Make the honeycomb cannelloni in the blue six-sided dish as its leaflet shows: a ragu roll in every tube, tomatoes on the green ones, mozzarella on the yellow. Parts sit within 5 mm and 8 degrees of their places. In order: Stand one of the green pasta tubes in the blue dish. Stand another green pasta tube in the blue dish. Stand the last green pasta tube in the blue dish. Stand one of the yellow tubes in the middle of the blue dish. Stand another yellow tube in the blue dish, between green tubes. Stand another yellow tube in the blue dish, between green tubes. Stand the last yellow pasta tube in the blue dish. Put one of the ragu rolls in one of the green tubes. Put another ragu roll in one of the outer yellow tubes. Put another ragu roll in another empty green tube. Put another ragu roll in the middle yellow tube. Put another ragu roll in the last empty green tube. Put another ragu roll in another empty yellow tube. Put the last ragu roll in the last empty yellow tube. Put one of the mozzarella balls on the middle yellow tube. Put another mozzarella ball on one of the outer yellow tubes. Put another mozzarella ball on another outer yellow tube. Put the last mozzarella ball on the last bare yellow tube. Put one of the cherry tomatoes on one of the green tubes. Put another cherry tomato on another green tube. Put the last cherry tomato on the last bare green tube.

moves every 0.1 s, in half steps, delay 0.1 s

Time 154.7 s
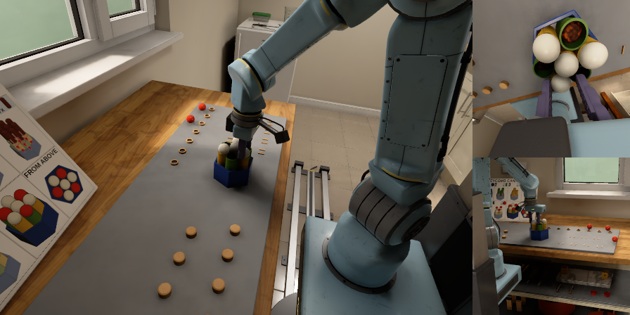C535 R508599389500600500536500593035e551496343

R497452503
R482452527
R465468555e447514493
R455492572e403530495
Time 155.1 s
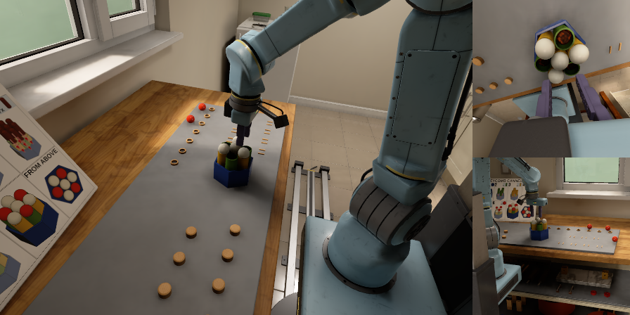C535 R504590395500600500536500593035e551496343

R452514580500500500508e391540513
R451524583e398544534
R451526583
R451526583
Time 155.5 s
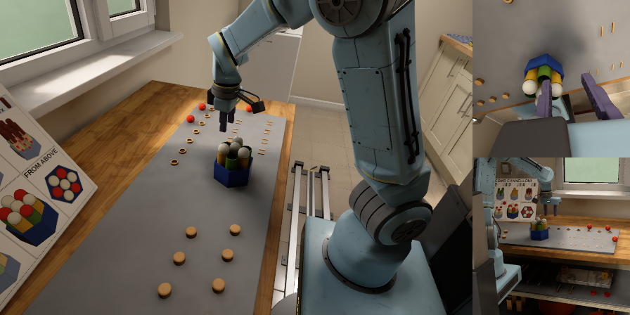C535 R493594413500600500536500593043e528506350

R450526585
R450526585
R448526585
R448526585
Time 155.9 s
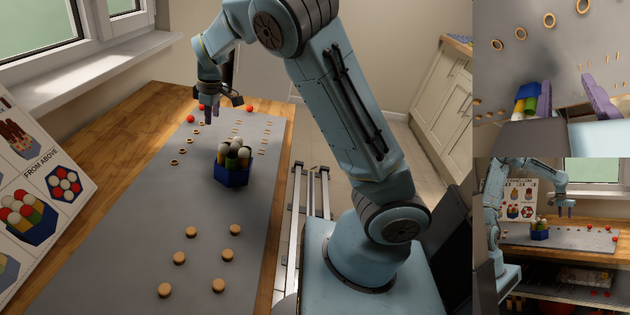C535 R482600432500600500536500593043e514517364

R450526585e451566566
R451526583
R449526583
R454524576
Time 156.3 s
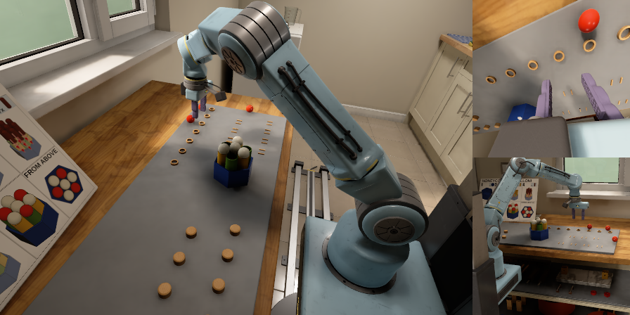C535 R471605451500600500536500593043e505533380

R458522565
R469514550
R477510534
R489504515
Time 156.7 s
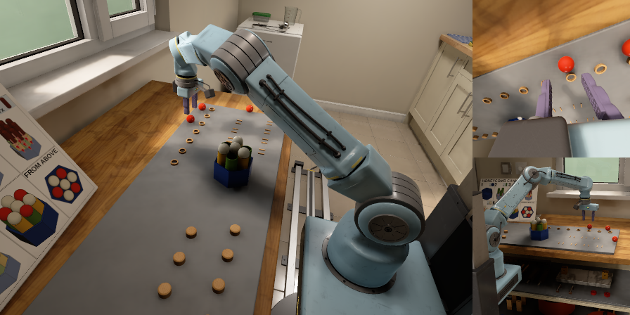C535 R464609462500600500536500593043e503544392

R496502505
hold
hold
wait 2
R501514503
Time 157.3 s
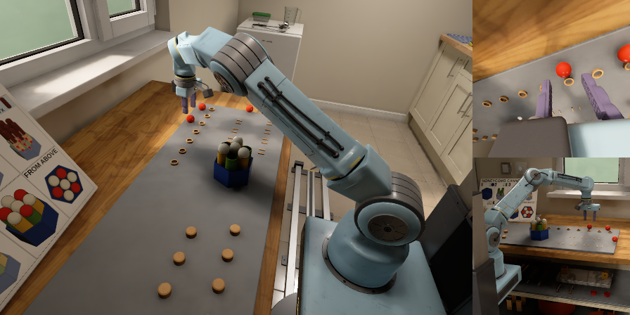C535 R464609463500600500537500593043e503544392

R500530504
R500536504
R500532504
R501524503
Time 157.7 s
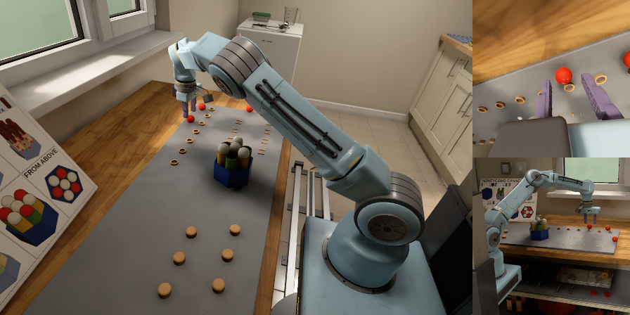C535 R464615463500600500537500593043e502547394

R501520503
R503512503
R502506505
hold
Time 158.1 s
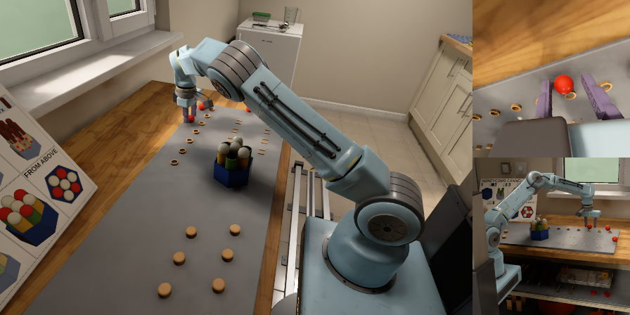C535 R464619464500600500537500593043e501548394

hold
R500498500500500500484
hold
hold
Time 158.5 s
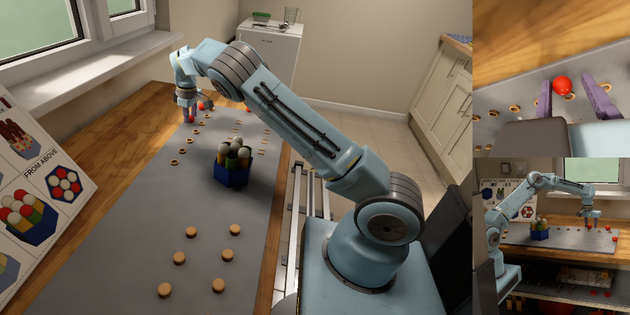C535 R464619464500600500537500593039e501548394

hold
R501498498
R506480490500502500500
R512460475500504500500e501466466
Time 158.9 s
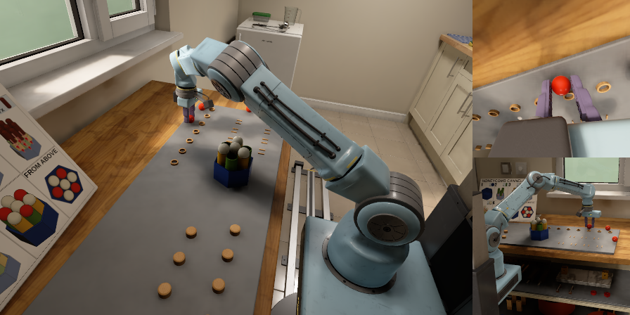C535 R465619464500600500537500593028e502547393

R526458446500510500500e504444439
R537468420500514500500
R544468410500516500500
R544468408501516498500
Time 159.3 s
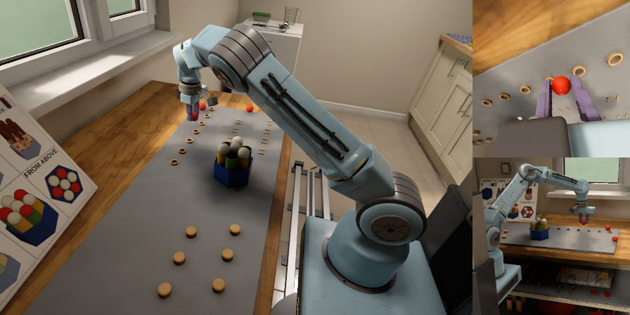C535 R471610451499600500544500590028e504532378

R544470410501516498500
R544470408498516499500e532444416
R544472410498516499500
R544472408501516498500
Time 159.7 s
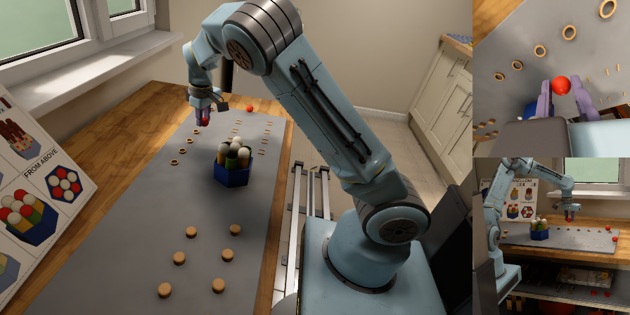C535 R481603431499600500555500583028e511519359

R544470408500516500500
R544470410498516499500
R540474419499514497500e554462436
R534478428499512497500e549470444
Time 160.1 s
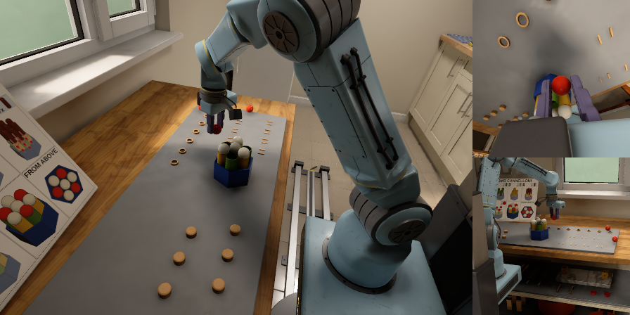C535 R490597411499600501565500576028e524509343

R522496451500508500500e530482463
R512510475500504500500
R504510491
hold
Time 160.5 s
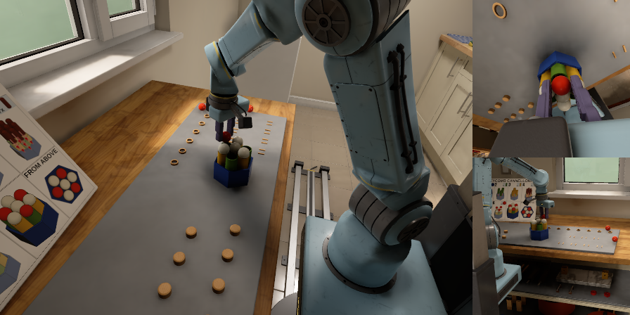C535 R495597402500600501569500572028e528506338

hold
hold
hold
R500504500
R498508499
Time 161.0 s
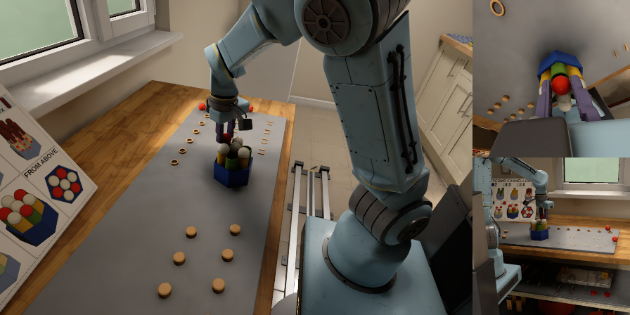C535 R495597402500600501569500573028e527507338

R498508499
R500504500500500500507
hold
hold
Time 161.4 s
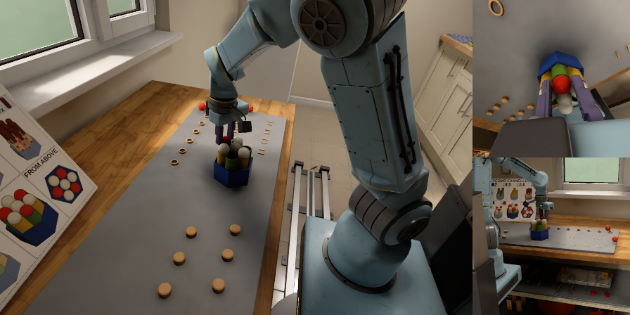C535 R494598402500600501569500573035e527507338

hold
R500496500
R499478502500492500500
R497462507500482500500
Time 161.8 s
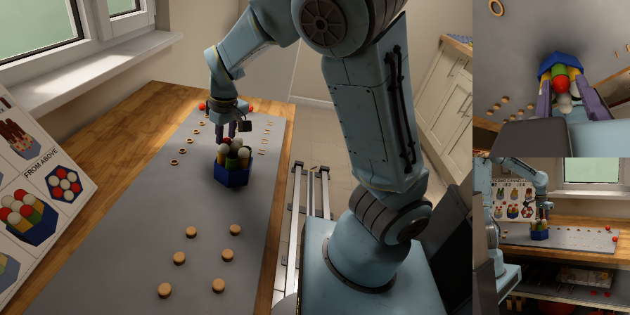C535 R494596402500600501567500574035e528506339

R490472539500476500500
R483494573500472500500
R479512593500472500500
R480518596500474500509e449536572
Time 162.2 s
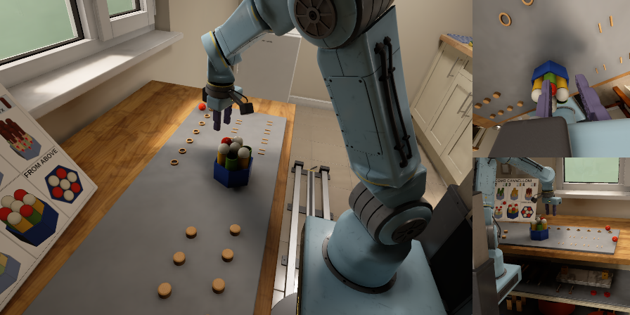C535 R491593416500600501551500586035e525508350

R480522596500474500500e451540573
R479522597500474500500
R481520598500474500500
R480522596500474500500
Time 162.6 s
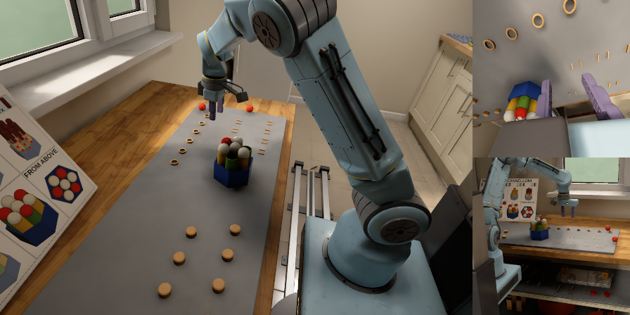C535 R487598437500600500532500595044e516517367

R479522597502474501500
R479522597502474501500
R479522597500474500500e483560584
R478522595500474500500e487564583
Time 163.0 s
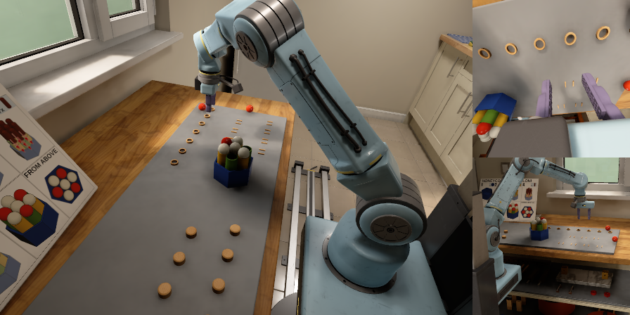C535 R483603458500600500513500599044e512528386

R478524597502472501500e494568588
R479522597502474501500e501574591
R481520587500476500500e507578587
R482518575500480500500
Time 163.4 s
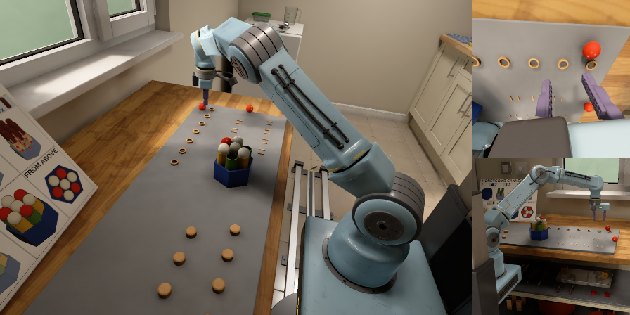C535 R478607481501600500491500600044e512544406

R486514555501486503500
R493510534501490503500
R496504516
hold
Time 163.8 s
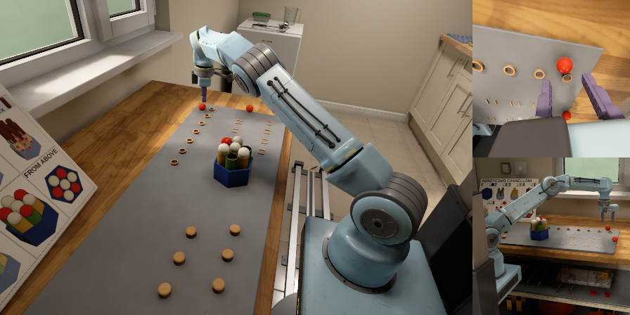C535 R476609488500600500484500599044e514554415

R498500499500500500500
hold
hold
hold
R500514504
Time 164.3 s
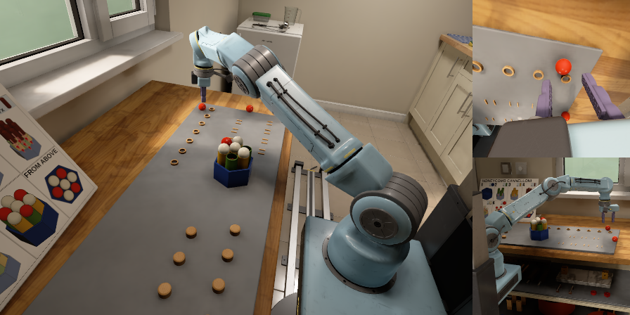C535 R476609487500600500484500599044e514554415

R501530507
R502536505
R501530503
R499526502
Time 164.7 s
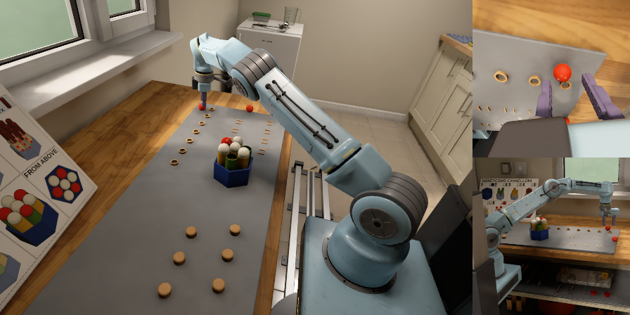C535 R476616489500600500484500599044e514557416

R499522502
R498512504
R498504506
hold
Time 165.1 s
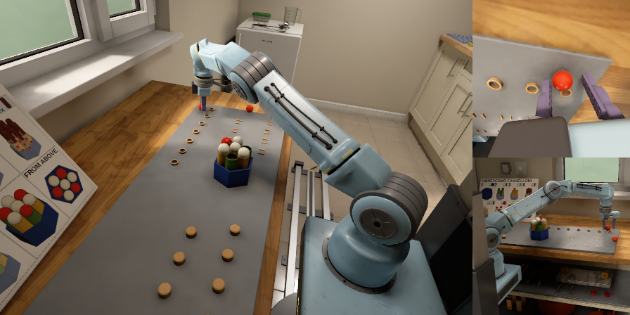C535 R476619489500600500484500599044e514559417

hold
R500500500500500500483
hold
hold
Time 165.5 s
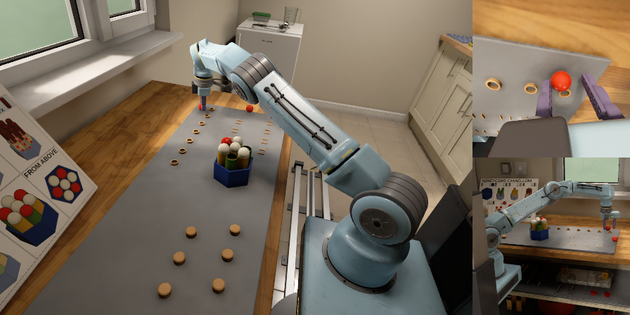C535 R476619490500600500484500599036e514559417

hold
R501496498
R505480489
R510464476
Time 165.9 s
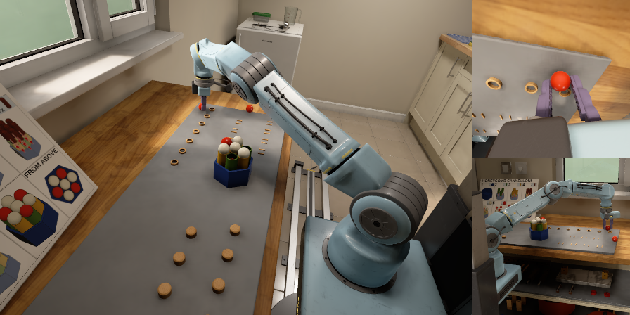C535 R477617489500600500484500599028e514557416

R518462456500498500500
R526474437
R531478424500496500500e497416423
R535476415
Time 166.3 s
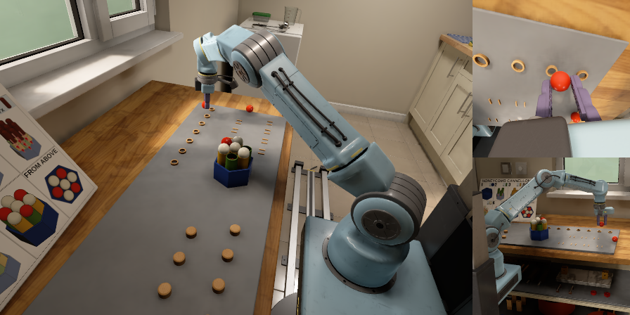C535 R482611476499600500483500598028e513540403

R538474407501496498500
R539474404501496498500
R539474404498496499500
R539474404498496499500
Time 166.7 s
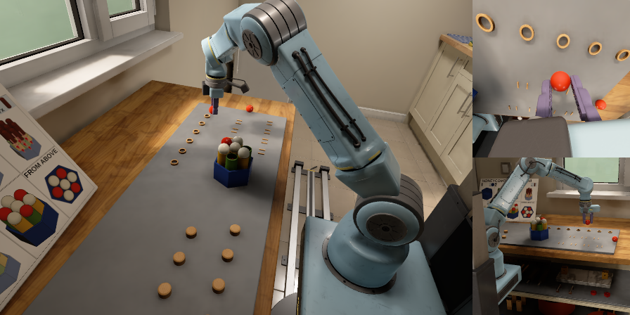C535 R490605455499600500480500598028e518522385

R540474408501496498500
R539474406501496498500e543442427
R539472404500496500500e549444427
R539474406498496499500e558448433
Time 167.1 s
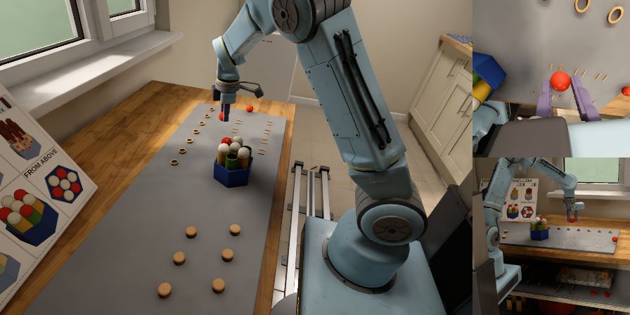C535 R499600434499600501477499597028e528508369

R538474407498496499500
R539472406
R539472404500496500500
R538474407
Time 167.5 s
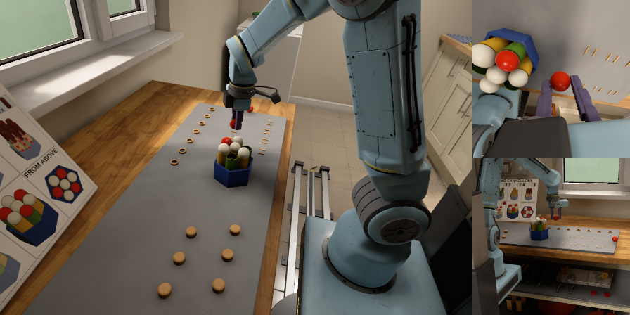C535 R508594413499600501474499597028e546498356

R535482415498496499500
R528500432
R516518455501498498500
R507526479
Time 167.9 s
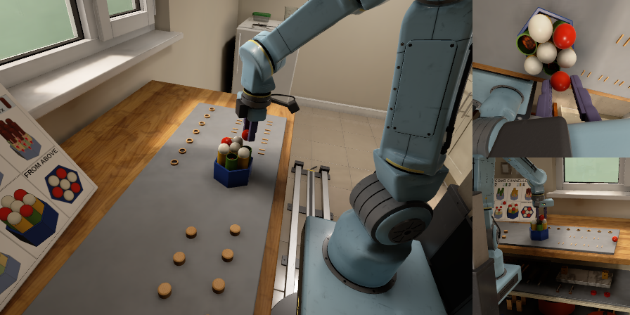C535 R514594398500600501472499596028e561494352

R502524494
R500514500
hold
hold
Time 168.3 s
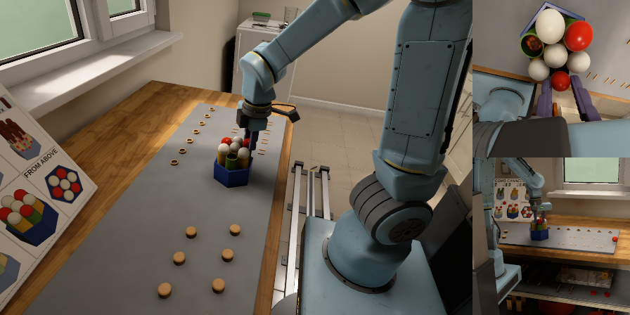C535 R514597397500600501472499596028e559494352

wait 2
R500502500
hold
R499504502
R501504503500500500507
R500502500
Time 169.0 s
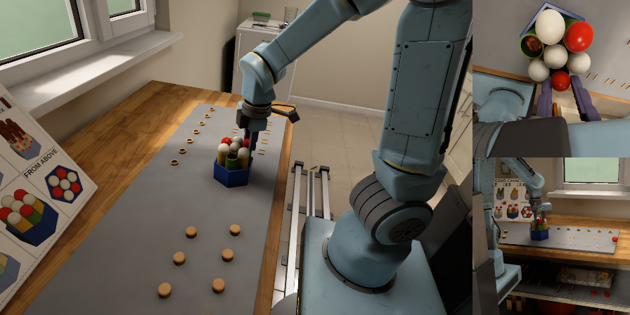C535 R514598397500600501472499596028e558494352

hold
hold
R502496501
R501474503
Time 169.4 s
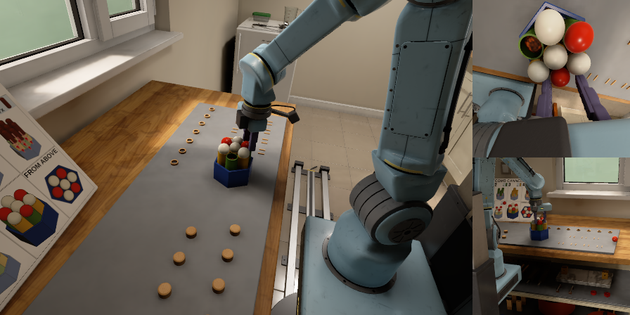C535 R514598397500600501472499596035e558494352

R502456512
R504472549
R506500587
R506516602e414524525
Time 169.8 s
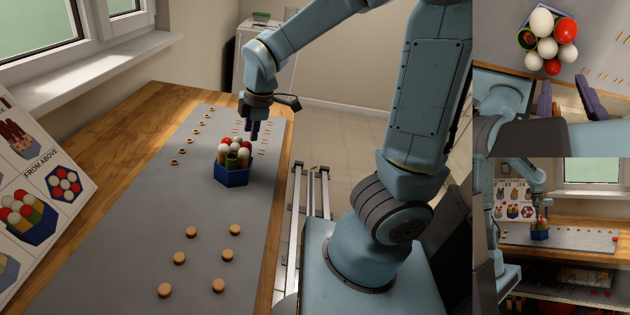C535 R515592404500600501472499596035e556495354

R509520605500500500509
R507522604
R507522604
R507520604
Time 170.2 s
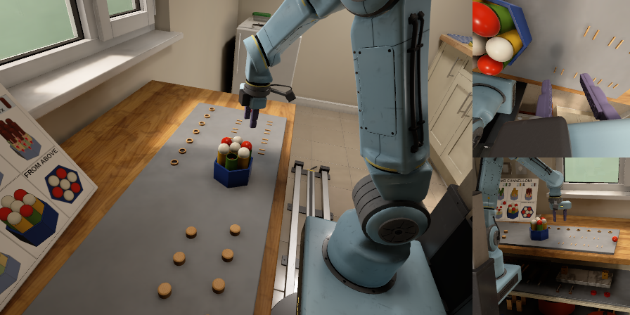C535 R516596427500600500471500596044e540502366

R507520604
R508520603e459544574
R508522603
R506522602
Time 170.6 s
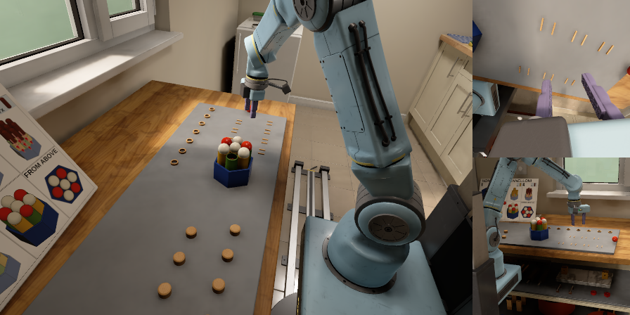C535 R518601451500600500471500596044e531512383

R508520603
R505520604
R506520602e489562580
R506520596
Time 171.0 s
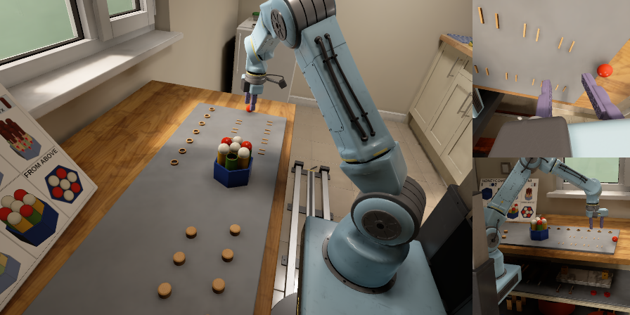C535 R519606473500600500471500596044e528524401

R503516581
R504512560
R501508539
R499502519
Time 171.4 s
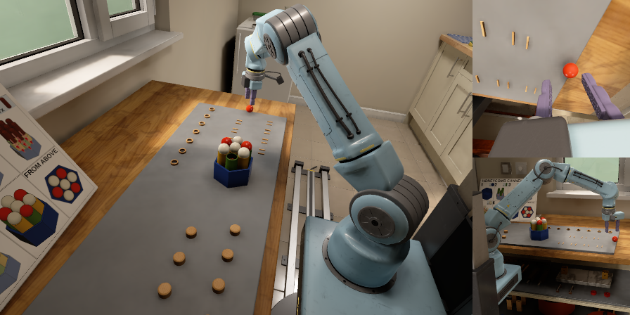C535 R521609489500600500472500596044e529534413

R500500504
hold
hold
hold
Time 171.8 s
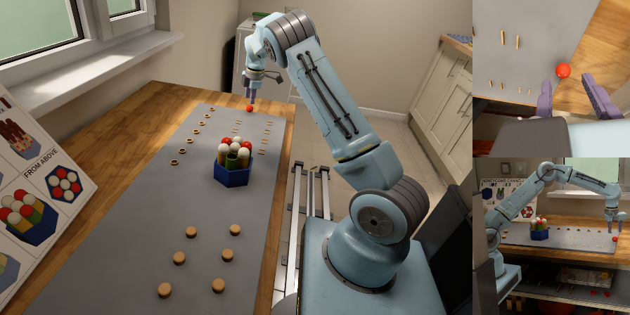C535 R521609491499600500472499596044e529534413

R499514502
R501528503
R502536505
R501530503
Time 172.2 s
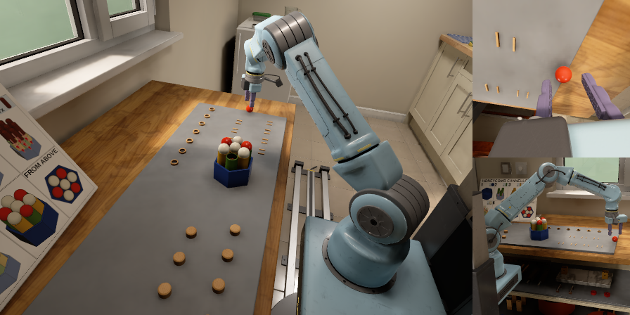C535 R521614491499600500472500596044e529536415

R499526502501500498500
R499520502
R498512504
R500504504
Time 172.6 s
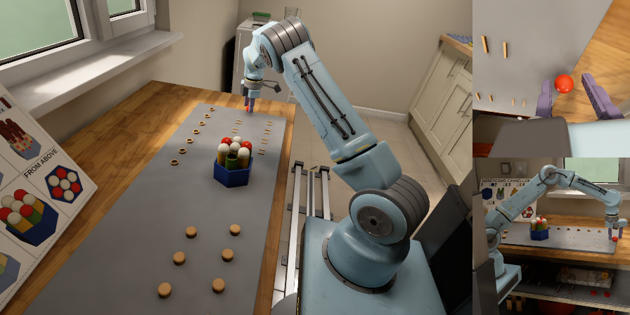C535 R521619492500600501472500596044e528539416

R498502504
R499500502
hold
R500500500500500500483
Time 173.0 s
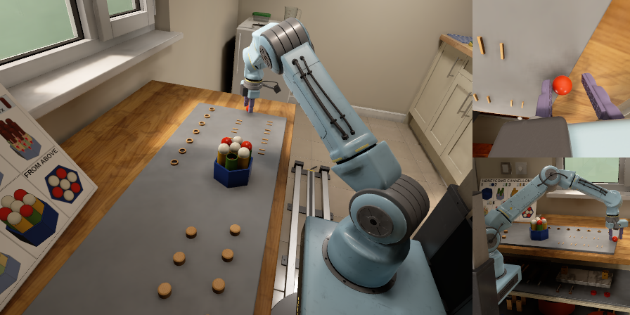C535 R520619492500600501472500596044e528539416

R500500500
hold
hold
R499496497
